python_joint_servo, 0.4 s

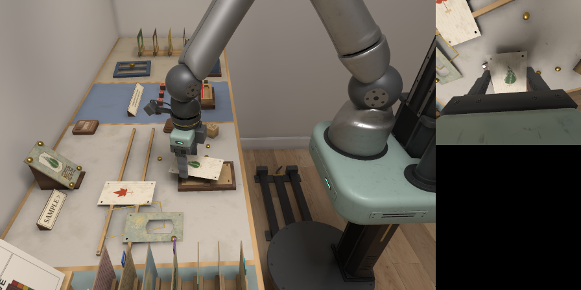R joints 20 32 34 116 -29 39 47, 491 57 50, 1 -1 -100, -25 -97 1, 76. Torso joints 475. Base. Camera 445 642 574, -4 -78 -63, -100 4 1
arm.servo_j([0.348, 0.561, 0.586, 2.029, -0.502, 0.689, 0.815])
arm.gripper.move(0.076)
torso.move(0.475)
base.move(0.000, 0.000, 0.000)

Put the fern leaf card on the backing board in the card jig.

arm.servo_j([0.373, 0.563, 0.633, 2.101, -0.552, 0.649, 0.643])
arm.gripper.move(0.075)
